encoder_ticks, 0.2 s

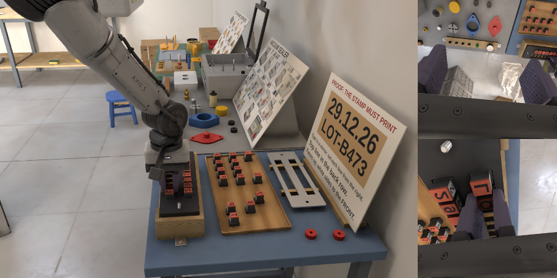R joints 27 90 -89 115 52 -38 132, 202 -496 82, 0 0 -100, -100 -6 0, 17. L joints 97 8 -82 97 98 -98 90, 444 -63 483, 0 0 -100, 0 -100 0, 94. Torso joints 416. Base. Camera 274 -1141 546, 3 88 -48, 100 -3 0
2360,3069,1036,3360,2636,1621,3547,17,3153,2144,1116,3152,3166,932,3068,94,416,0,0,2048

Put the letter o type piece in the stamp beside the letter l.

2361,3069,1037,3360,2637,1620,3546,33,3154,2144,1116,3152,3166,931,3068,94,416,0,0,2048
